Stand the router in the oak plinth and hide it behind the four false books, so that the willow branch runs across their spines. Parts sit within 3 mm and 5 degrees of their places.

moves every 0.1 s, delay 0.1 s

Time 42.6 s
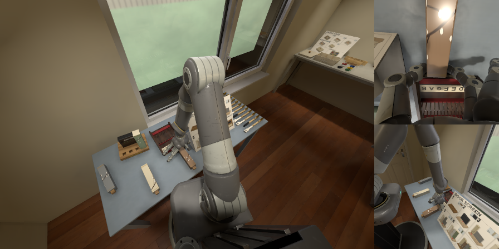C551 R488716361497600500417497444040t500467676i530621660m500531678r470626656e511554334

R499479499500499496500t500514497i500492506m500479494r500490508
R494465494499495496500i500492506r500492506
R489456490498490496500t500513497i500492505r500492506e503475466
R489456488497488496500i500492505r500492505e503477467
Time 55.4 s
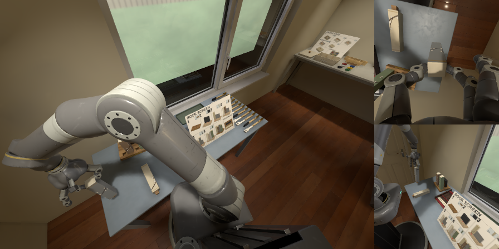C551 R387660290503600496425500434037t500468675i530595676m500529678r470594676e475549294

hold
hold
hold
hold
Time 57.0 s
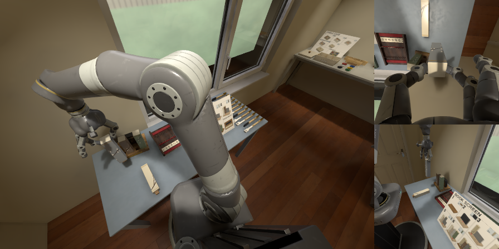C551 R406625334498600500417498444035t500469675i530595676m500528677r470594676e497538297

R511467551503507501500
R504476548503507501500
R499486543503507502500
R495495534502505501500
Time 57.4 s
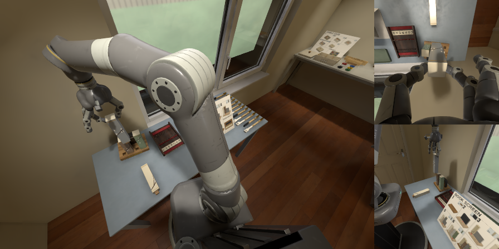C551 R408615355495600504412498453035t500469675i530595676m500528677r470594676e497540303

R495501523502503501500
R495503513502502501500
R497502506
R499500502
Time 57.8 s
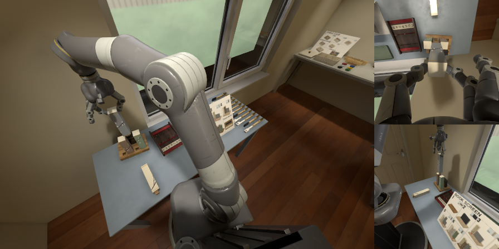C551 R406615363495600506410498456035t500469675i530595676m500528677r470594676e494543306

R500500501
hold
hold
hold
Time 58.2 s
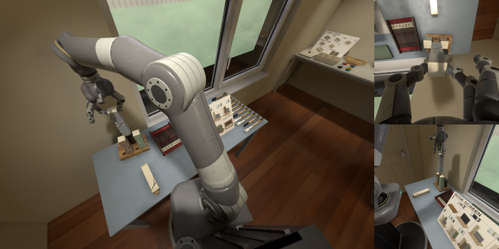C551 R406616363495600506410498456035t500469675i530595676m500528677r470594676e494543306

hold
hold
R499505499
R499510499
R499513499
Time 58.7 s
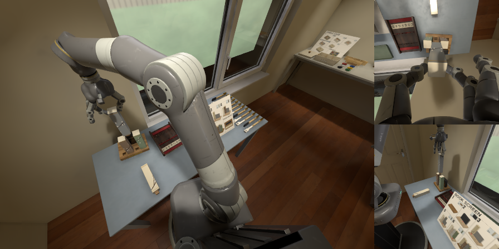C551 R406617363494600506410498456035t500469675i530595676m500528677r470594676e493543307

R500512500
R502511500
R502510500
R502509500
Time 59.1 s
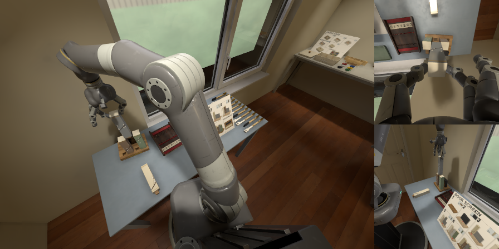C551 R406623363495600506410498456035t500469675i530595676m500528677r470594676e494543307

R501510501
R501513501
R500517500
R500522499
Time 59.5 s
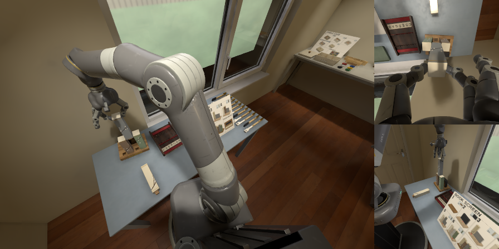C551 R406628363495600506410498456035t500469675i530595676m500528677r470594676e493544308

R500527499
R500531499
R501533498
R502534497
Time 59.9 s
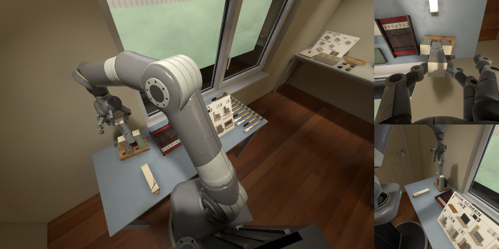C551 R406641362495600506410498456035t500469675i530595676m500528677r470594676e491546310

R502533496
R501529497
R501522498
R502514499
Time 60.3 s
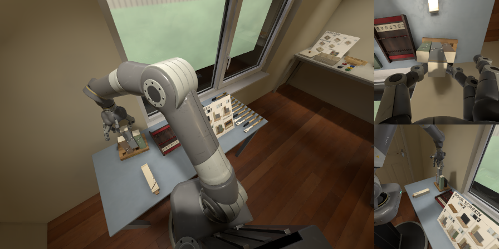C551 R407655361495600506410498456035t500469675i530595676m500528677r470594676e489548312

R501508499
R500505499
R500504499
R501503500
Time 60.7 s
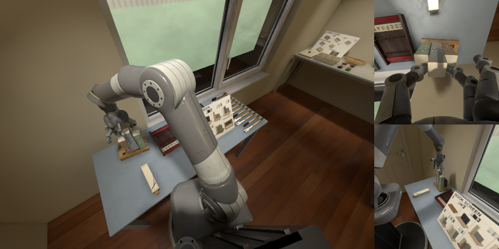C551 R407659361495600506410498456035t500469675i530595676m500528677r470594676e489548313

R501502500
R500501500
hold
hold
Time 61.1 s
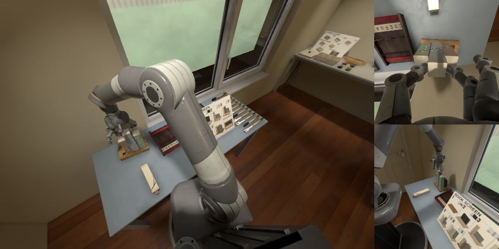C551 R407660361495600506410498456035t500469675i530595676m500528677r470594676e489549313

hold
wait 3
R499501504
R498503507
R499506506
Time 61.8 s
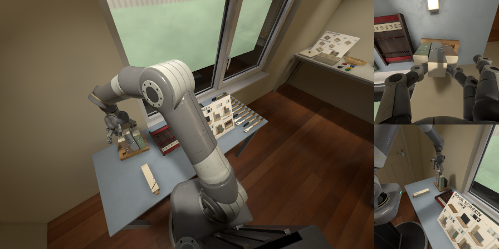C551 R406661362494600507410498456035t500469675i530595676m500528677r470594676e488550314

R500507502
R500507500
R500507500
R501507500
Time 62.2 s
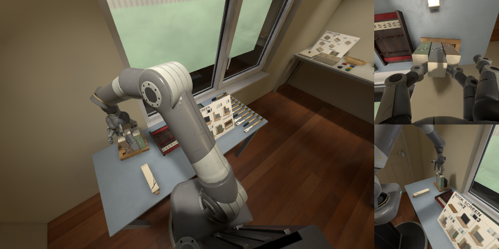C551 R406664363495600506410498456035t500469675i530595676m500528677r470594676e487551316

R501506499
hold
hold
hold
